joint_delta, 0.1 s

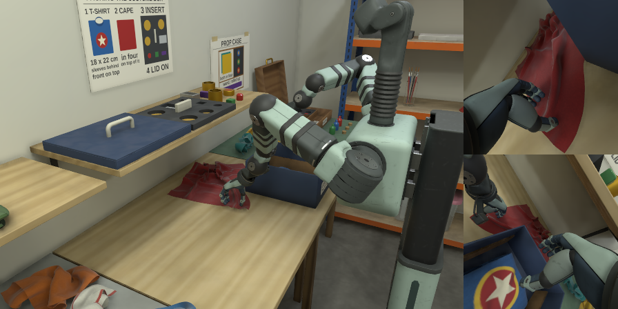R joints 150 54 44 132 52 4 -33, 445 -216 192, 0 0 -100, 97 26 0, 65, tips 13 1 104, 18 78 105, 3 78 105, -11 79 102. L joints 116 -13 39 96 42 15 18, 514 -18 12, 0 0 -100, -100 0 0, 44, tips 12 -10 104, 18 -67 105, 3 -67 105, -11 -65 103. Torso joints 688. Base. Camera -39 1008 693, 44 -81 -39, -88 -48 0

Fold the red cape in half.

R500500500499500500500501t500500500i500500500m500500500r500499500 L496500498499498501499475t501481497i500509499m500505500r500502500
